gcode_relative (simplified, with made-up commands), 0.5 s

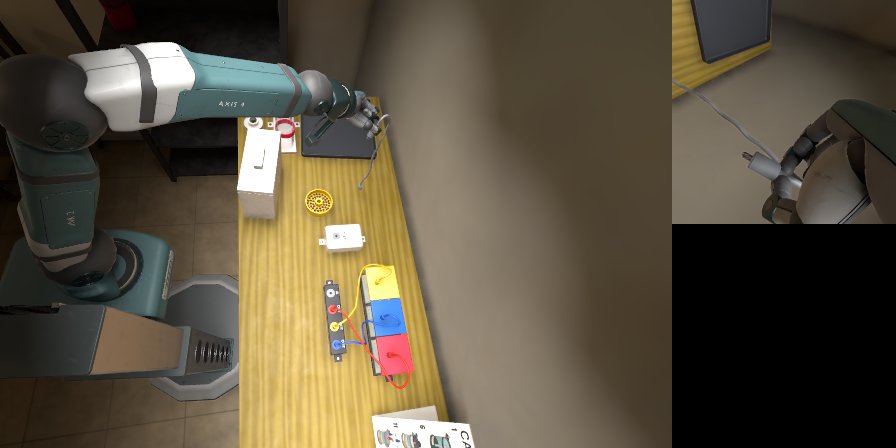R 362 -588 1240, -21 -84 -50, 96 -6 -29, 0, tips 18 37 106, 19 53 107, 7 45 63. Base. Camera -133 -382 1818, 39 -14 -91, -4 -99 14

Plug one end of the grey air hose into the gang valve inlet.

G4 P0
